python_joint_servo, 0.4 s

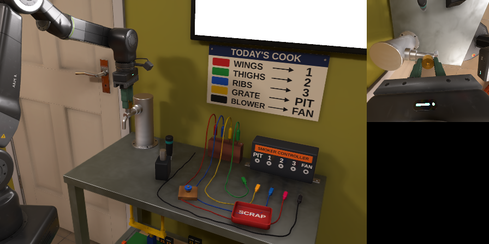R joints 26 31 75 0 73 77, 493 -283 204, 0 0 -100, -98 22 0, 29. Torso joints 385. Camera -612 -515 596, 92 3 -38, 3 -100 1
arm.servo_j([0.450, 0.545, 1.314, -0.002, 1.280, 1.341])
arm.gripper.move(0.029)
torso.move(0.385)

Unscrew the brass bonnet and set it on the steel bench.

arm.servo_j([0.451, 0.545, 1.313, 0.000, 1.282, 0.437])
arm.gripper.move(0.000)
